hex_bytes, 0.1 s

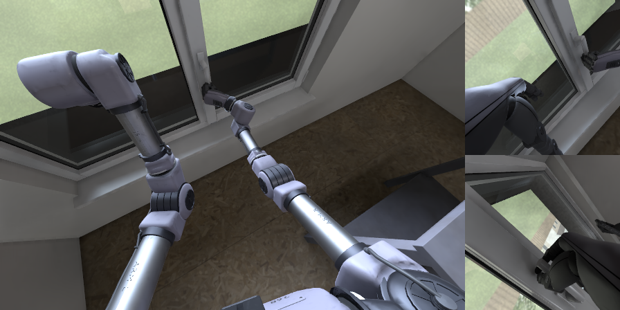R -115 489 577, -35 -18 92, -93 -3 -36, 0, tips 11 39 123, 20 47 123, 5 46 61, -12 43 55, -28 40 51. L -282 370 316, 0 100 0, 27 0 -96, 96, tips 15 12 123, 26 -105 124, 5 -106 125, -16 -106 122, -40 -102 103. Base. Camera 1412, 0 91 42, 100 0 0

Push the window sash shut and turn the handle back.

7FC7F67E47E98067ECFFE8027F2806800800800800800800800800800800800800800800800800800800000800800800800800800800800800800800800800800800800800800
